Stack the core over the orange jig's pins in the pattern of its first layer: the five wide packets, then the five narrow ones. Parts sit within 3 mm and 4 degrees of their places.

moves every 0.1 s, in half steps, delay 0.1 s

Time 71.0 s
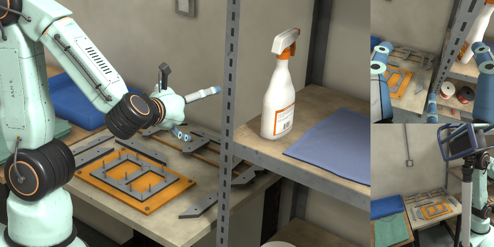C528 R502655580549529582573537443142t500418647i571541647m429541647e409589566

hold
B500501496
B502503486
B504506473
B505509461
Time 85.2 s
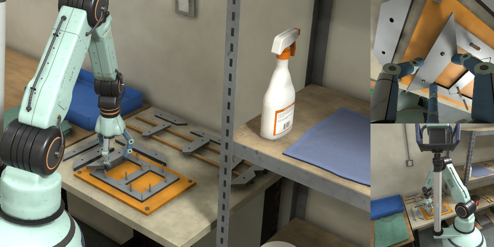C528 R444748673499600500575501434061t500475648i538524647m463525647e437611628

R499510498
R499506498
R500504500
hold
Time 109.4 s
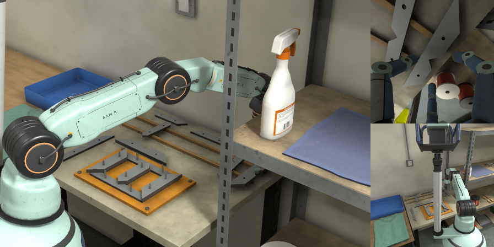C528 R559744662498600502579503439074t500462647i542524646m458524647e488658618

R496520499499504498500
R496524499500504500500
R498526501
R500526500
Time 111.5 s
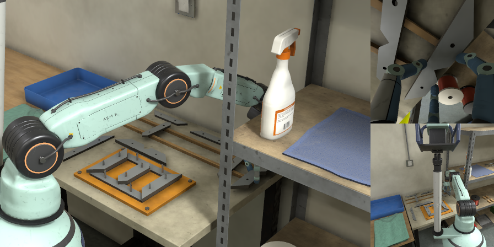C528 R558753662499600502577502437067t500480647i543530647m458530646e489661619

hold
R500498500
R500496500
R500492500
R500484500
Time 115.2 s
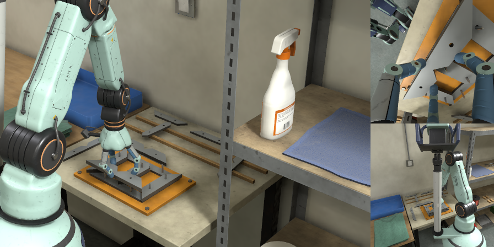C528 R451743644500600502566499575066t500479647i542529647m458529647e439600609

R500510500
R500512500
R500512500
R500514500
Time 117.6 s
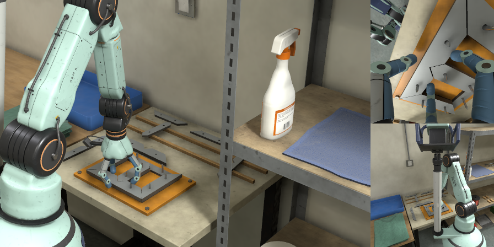C528 R452750645500600503566498575072t500461646i542519646m458519645e443605616

R503464508i500508501m499511502
R505462521i500501500m500502500
R511470545498500501500t500501500i500497499m500497499
R519482568m500496499
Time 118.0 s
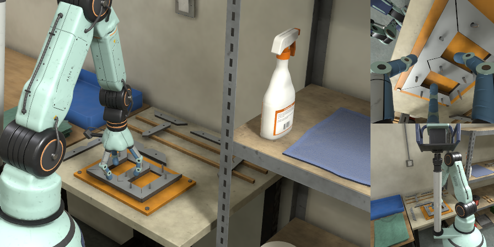C528 R453743647500600502566498575077t500462646i542527647m458529647e440601611

R525494585498500501500
R529500598498500501500
R529500604
R530502606500500500500
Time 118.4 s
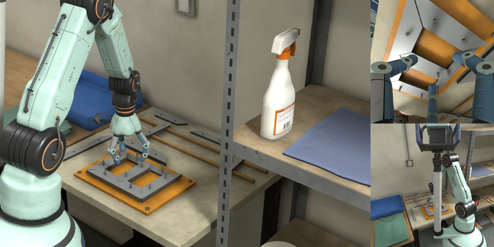C528 R458740665499600500566500575074t500462646i542524646m458525647e441606618

R531506604498500501500
R530510602
R526518590
R522526577
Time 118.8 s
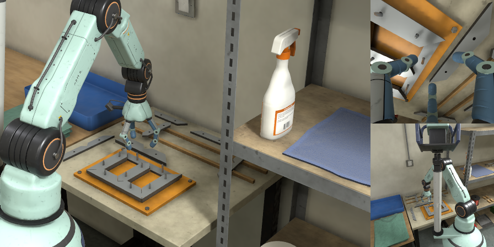C528 R465741688499600499566502575074t500462646i542524646m458525647e444617631

R516526560500500500500
R513522544
R507514527
R503506514
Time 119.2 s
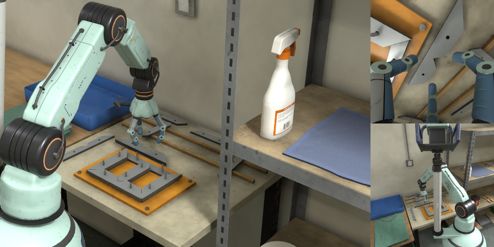C528 R469747701498600498566503575074t500462646i542524646m458525647e446628640

hold
hold
R502500499
hold
R500502500
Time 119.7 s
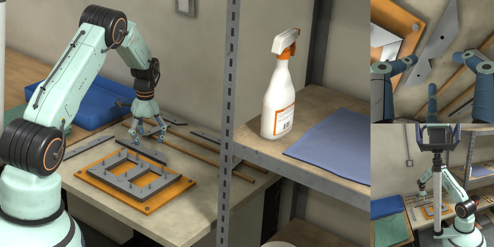C528 R470747703499600498566502575074t500462646i542524646m458525647e447630641

R499510498
R498520494
R500526494
R501528497
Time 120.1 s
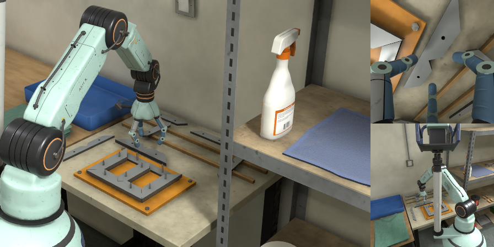C528 R469750703499600498566502575074t500462646i542524646m458525647e447631642

R500524500
R500518500
R500512500
R500510500
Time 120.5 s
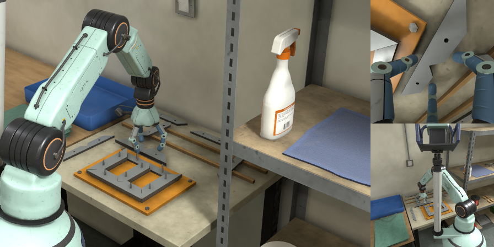C528 R469755702499600498566502575074t500463646i542524646m458525647e448633643

Rt500498501
Rt500497501
Rt500495501
Rt500494501
Rt500507501
Rt500516501
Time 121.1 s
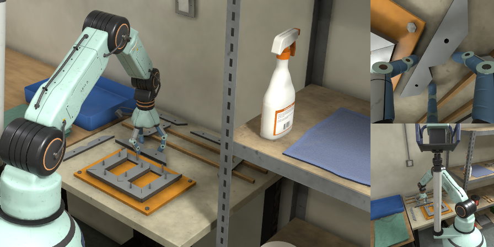C528 R470756703499600498566502575073t500464647i542524646m458525647e448634644

Rt500515501
Rt500511500
hold
Ri501498501m500498500
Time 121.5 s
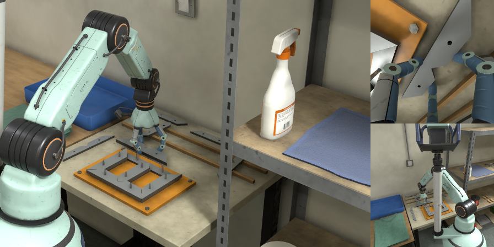C528 R469756702498600498566502575068t500473649i542526646m458526647e448634643

Ri501496501m500496500
Ri501494501m499494501
Ri500492500m499492500
Ri500491500m500491500
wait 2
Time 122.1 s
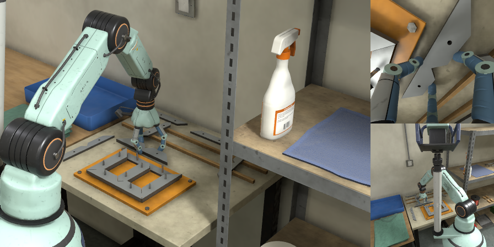C528 R470756703498600498566502575067t500473650i542524647m458524647e448634643

hold
R496502495
R494504494
R496504493
Ri500500499m500500499
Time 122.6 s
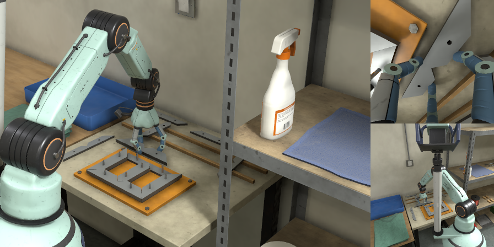C528 R469756702499600499566502575067t500473650i542524648m458524647e448634643

Ri499501498m500501499
Ri499500497m500500498
Rt500512496i499498498m501497499
Rt500519492i500495498m501495499
R501502502t500524489i500492501m501492501
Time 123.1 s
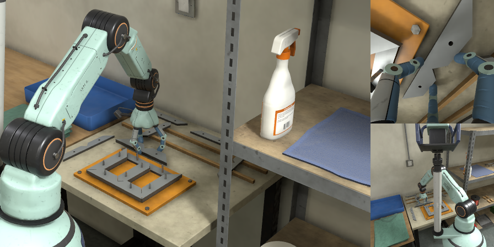C528 R469756701498600498566502575067t500476649i542527645m458527646e448634643

Rt500528486i500489502m501489501
Rt500530484i499485504m501485502
Rt500530483i499481503m501481501
hold
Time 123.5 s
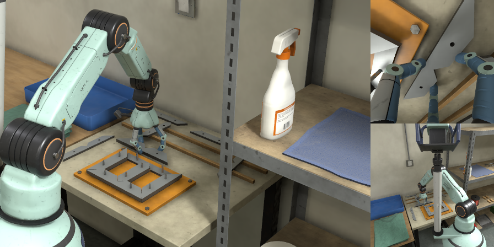C528 R469756702499600499566502575067t500479648i543529648m457529647e448633643

R500504500498500501500
R500504500t500505498i500495497m501494498
Rt500509497i505495496m499492497
Rt500513496i508493496m497489497
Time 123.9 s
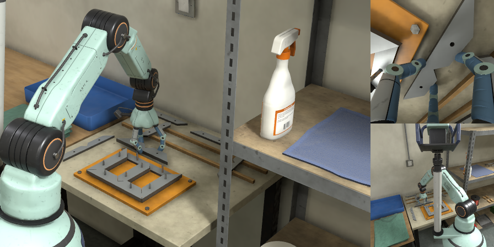C528 R469756702499600499566501575067t500478648i543529649m458529648e448633643

Rt500519493i505489496m498486496
Rt500523491i501485497m499483497
Rt500527488i496481498m501481498
R500498500
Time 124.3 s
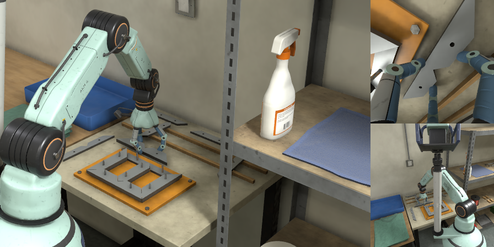C528 R469756702498600498566503575069t500478648i546528644m457527644e448634643

R500496500
R500492500
R500486500
R500474500
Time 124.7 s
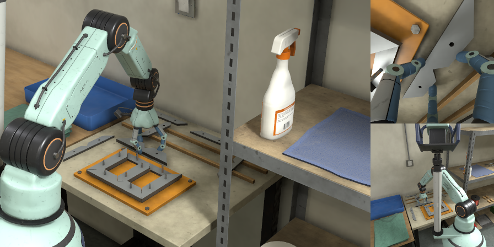C528 R469756702498600498566503575069t500477649i546527644m457526645e448634643

R500464500
R499452498500494500500
R500450494500484500500
R503456490500470500500
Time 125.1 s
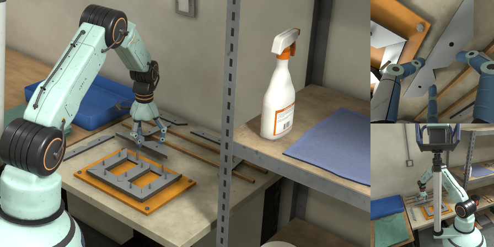C528 R469746701499600498562502579069t500477649i546527644m456526645e446628640

R504462486500458500500
R504464482500446500500
R503470478500436500500
R505480477500434500500
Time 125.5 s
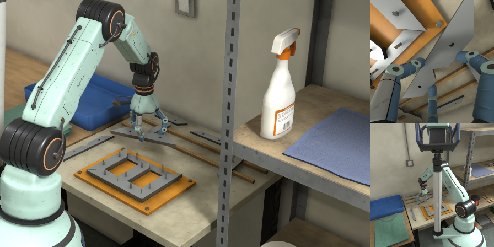C528 R470740698500600498532502595069t500477649i546527644m456526645e446623636

R505490477500434500500
R505496477500432500500
R504496475498432501500
R504496475498434501500
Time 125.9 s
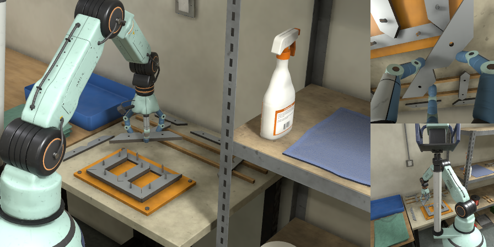C528 R471739693501600498481502598069t500477649i546527644m457526645e446620633

R505496477500434500500
R505496477500432500500
R505496477500432500500
R504498475500432500500
